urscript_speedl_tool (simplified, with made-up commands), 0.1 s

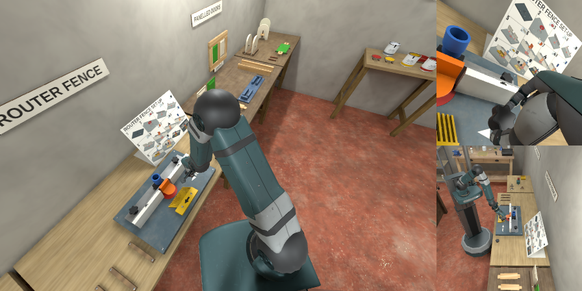R -151 782 450, -1 100 -1, -58 1 81, 23, tips 15 20 124, 15 73 125, 6 44 63. Base. Camera 925, 0 78 63, 100 0 0

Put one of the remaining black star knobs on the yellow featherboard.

speedl(in_tool([0.000, 0.000, 0.000, 0.00, 0.00, 0.00]), a=5)
rq_move(233)
set_thumb([0.000, 0.000, 0.000])
set_index([0.000, 0.000, 0.000])
set_middle([0.000, 0.000, 0.000])
set_base([-0.243, -0.003, 0.29])
